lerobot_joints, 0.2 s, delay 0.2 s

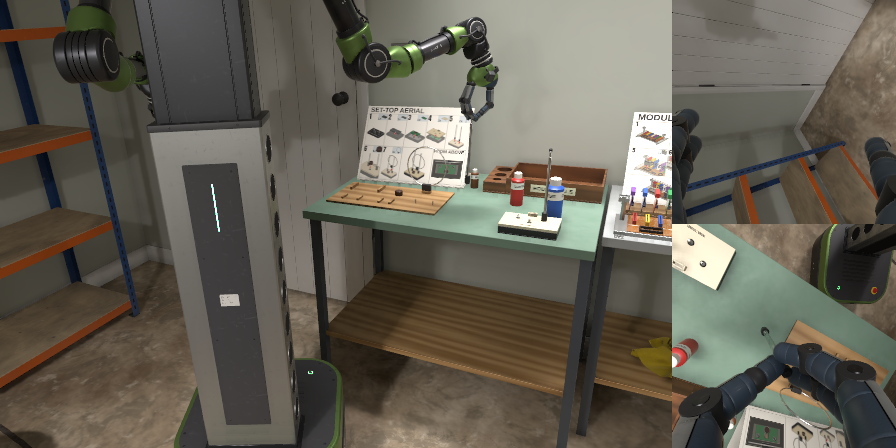R joints 61 19 86 -13 -82 -162, 306 -668 1053, -14 22 -96, -14 96 24, 0, tips 0 -8 145, 12 1 144, -12 9 146. L joints 2 -50 137 1 -67 -2, 318 225 1079, 86 0 -50, -50 0 -86, 126, tips 0 75 145, 12 -74 147, -12 -74 147. Torso joints 837. Base. Camera -1282 -335 1367, 93 6 -37, 4 -100 -6
{"right_j1.pos": 60.5, "right_j2.pos": 18.7, "right_j3.pos": 86.0, "right_j4.pos": -13.5, "right_j5.pos": -82.0, "right_j6.pos": -162.2, "right_grip.pos": 0, "right_thumb_x.pos": 0.0, "right_thumb_y.pos": -8.0, "right_thumb_z.pos": 144.6, "right_index_x.pos": 11.5, "right_index_y.pos": 0.8, "right_index_z.pos": 144.1, "right_middle_x.pos": -11.5, "right_middle_y.pos": 9.3, "right_middle_z.pos": 145.9, "left_j1.pos": 1.7, "left_j2.pos": -49.9, "left_j3.pos": 137.0, "left_j4.pos": 0.7, "left_j5.pos": -67.2, "left_j6.pos": -1.9, "left_grip.pos": 100, "left_thumb_x.pos": 0.0, "left_thumb_y.pos": 75.1, "left_thumb_z.pos": 145.5, "left_index_x.pos": 11.5, "left_index_y.pos": -74.0, "left_index_z.pos": 146.6, "left_middle_x.pos": -11.5, "left_middle_y.pos": -74.0, "left_middle_z.pos": 146.6, "t1.pos": 836.6, "forward.pos": 0.0, "left.pos": 0.0, "turn_left.pos": 0.0}

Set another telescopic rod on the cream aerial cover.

{"right_j1.pos": 60.5, "right_j2.pos": 18.6, "right_j3.pos": 86.2, "right_j4.pos": -13.5, "right_j5.pos": -82.1, "right_j6.pos": -162.2, "right_grip.pos": 0, "right_thumb_x.pos": 0.0, "right_thumb_y.pos": 0.6, "right_thumb_z.pos": 141.1, "right_index_x.pos": 11.5, "right_index_y.pos": -2.5, "right_index_z.pos": 142.5, "right_middle_x.pos": -11.5, "right_middle_y.pos": -3.2, "right_middle_z.pos": 140.3, "left_j1.pos": 2.2, "left_j2.pos": -49.8, "left_j3.pos": 137.0, "left_j4.pos": 0.9, "left_j5.pos": -67.2, "left_j6.pos": -2.4, "left_grip.pos": 100, "left_thumb_x.pos": 0.0, "left_thumb_y.pos": 75.2, "left_thumb_z.pos": 145.4, "left_index_x.pos": 11.5, "left_index_y.pos": -74.1, "left_index_z.pos": 146.5, "left_middle_x.pos": -11.5, "left_middle_y.pos": -74.1, "left_middle_z.pos": 146.5, "t1.pos": 836.6, "forward.pos": -0.3, "left.pos": -0.4, "turn_left.pos": 0.0}
